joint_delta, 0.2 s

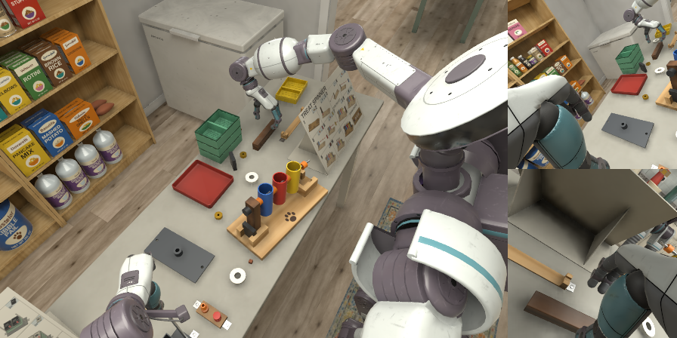R joints 110 38 -120 55 -59 99 14, 746 -418 910, 5 6 -100, -100 7 -4, 69, tips 21 13 154, 34 103 155, 9 103 155. L joints 145 101 -118 123 -76 54 162, 532 430 1153, 14 -14 -98, -77 61 -20, 46, tips 21 -12 153, 21 -103 155, 9 -54 92. Torso joints 508. Base. Camera 138 541 1907, 38 -53 -76, -84 -53 -6

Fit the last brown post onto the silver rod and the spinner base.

R485475481471467519462500t500500500i500500500m500500500 L500501500501501500499500t500500500i500499500m500500500 B500500500
